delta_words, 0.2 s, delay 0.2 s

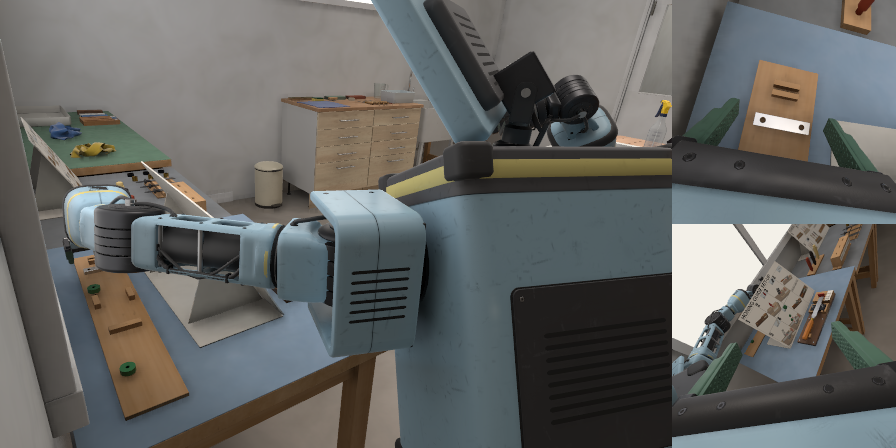R 268 149 883, -92 37 16, 29 34 89, 110. L -544 511 936, -37 77 52, 82 0 58, 104. Base. Camera 567, 3 39 92, 100 -7 0

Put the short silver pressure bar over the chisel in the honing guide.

R right 0 L right 2 down 25 away 2 close 10 B500500500
